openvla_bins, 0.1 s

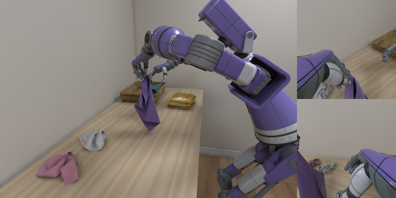R 52 -111 1197, -20 91 -37, -97 -15 17, 56, tips 15 11 125, 21 82 126, 4 82 126, -12 82 122. L -21 -122 998, 19 78 59, 86 17 -49, 0, tips 15 -46 125, 22 -55 127, 3 -49 125, -13 -47 122. Base. Camera 1333, -3 -95 -30

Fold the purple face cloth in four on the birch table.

128 133 129 120 127 128 146 128 128 128 128 128 128 128 128 128 128 128 128 128 125 126 120 123 135 0 128 128 128 128 128 128 128 128 128 128 128 128 128 128 128
